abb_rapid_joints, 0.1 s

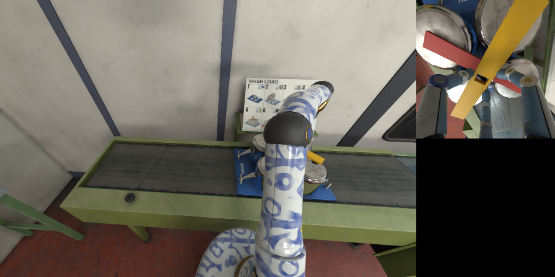R joints -5 39 -50 72 29 82 4, 547 -209 215, 0 0 -100, 70 -72 0, 46, tips 0 -33 147, 26 16 146, -26 16 146. Torso joints 581. Base. Camera 23 156 705, 73 4 -68, 6 -100 0
MoveAbsJ [-5.4,38.9,-49.7,71.9,29.0,81.5,4.0], vmax, fine, tool0;
g_MoveTo 46.3;
Set_thumb [0.0,-32.5,146.6];
Set_index [26.2,15.7,146.3];
Set_middle [-25.7,16.2,146.1];
Set_torso [580.5];
Set_base [0.0,0.0,0.0];

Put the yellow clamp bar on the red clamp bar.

MoveAbsJ [-6.6,39.9,-51.1,74.0,30.4,79.5,3.0], vmax, fine, tool0;
g_MoveTo 31.2;
Set_thumb [0.0,-27.3,145.1];
Set_index [23.2,12.7,145.3];
Set_middle [-23.6,13.3,145.2];
Set_base [0.0,0.1,0.0];
